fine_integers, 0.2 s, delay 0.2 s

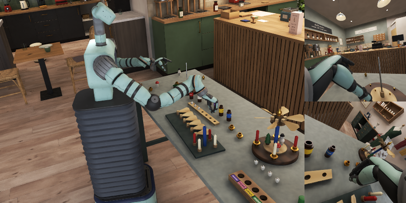R 606 -263 119, 0 0 -100, 83 -56 0, 0, tips 12 36 104, 18 44 105, 3 41 105. L 442 348 201, 74 -20 -65, -56 -72 -41, 61, tips 13 10 103, 14 -89 104, 5 -38 70. Base. Camera 203 -1643 928, 4 89 -45, 99 -9 -10
60597,-26343,11857,-27698,-14809,-17,0,1250,3622,10412,1790,4427,10500,320,4133,10520,44174,34803,20129,-25039,11104,-12560,6115,1273,1048,10325,1356,-8889,10395,496,-3764,6982,0,0,0

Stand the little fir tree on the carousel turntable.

60611,-26358,11845,-27698,-14808,-10,0,1271,3995,10280,1761,4190,10410,339,3997,10447,44375,34680,19464,-25043,11104,-12561,5552,1278,451,10425,1324,-8287,10492,532,-3677,6261,4,-4,-2
